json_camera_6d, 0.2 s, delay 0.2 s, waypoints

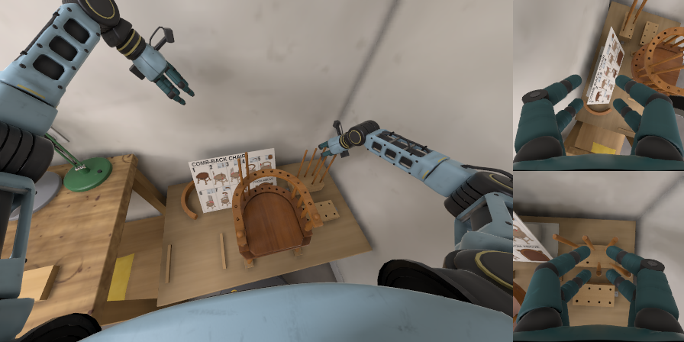R 312 -90 762, -13 14 98, 96 -22 16, 19, tips 19 -18 131, 19 18 131, -19 18 131, -19 -18 131. L -222 -239 514, 42 32 85, 49 71 -51, 42, tips 18 29 131, 19 -29 131, -19 -29 131, -19 29 131. Base. Head -8 54. Camera 896, 0 -58 -81
{"right": {"position": [0.312, -0.090, 0.762], "rotation": [-0.236, -0.966, 0.103, 0.963, -0.219, 0.159], "gripper": 0.019, "thumb": [0.019, -0.018, 0.131], "index": [0.019, 0.018, 0.131], "middle": [-0.019, 0.018, 0.131], "ring": [-0.019, -0.018, 0.131]}, "left": {"position": [-0.222, -0.239, 0.514], "rotation": [0.764, -0.630, -0.138, 0.492, 0.708, -0.507], "gripper": 0.042, "thumb": [0.018, 0.029, 0.131], "index": [0.019, -0.029, 0.131], "middle": [-0.019, -0.029, 0.131], "ring": [-0.019, 0.029, 0.131]}, "base": [0.000, 0.000, 0.000], "head": [-0.139, 0.948]}

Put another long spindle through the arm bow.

{"right": {"position": [0.312, -0.078, 0.780], "rotation": [-0.237, -0.966, 0.101, 0.963, -0.220, 0.156], "gripper": 0.020, "thumb": [0.019, -0.018, 0.131], "index": [0.019, 0.018, 0.131], "middle": [-0.019, 0.018, 0.131], "ring": [-0.019, -0.018, 0.131]}, "left": {"position": [-0.222, -0.238, 0.514], "rotation": [0.770, -0.625, -0.128, 0.491, 0.708, -0.507], "gripper": 0.042, "thumb": [0.018, 0.030, 0.131], "index": [0.019, -0.030, 0.131], "middle": [-0.019, -0.030, 0.131], "ring": [-0.019, 0.030, 0.130]}, "base": [0.001, 0.000, 0.000], "head": [-0.131, 0.950]}
